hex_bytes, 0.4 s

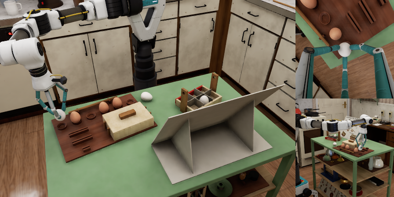R -384 648 779, 6 99 9, -64 11 -76, 32, tips 0 -22 199, 19 12 199, -19 12 199. Base. Camera 737, -2 60 80, 100 3 0

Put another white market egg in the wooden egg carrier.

AD24866E27F27E2AB5E73800800800800800800800800800800800800
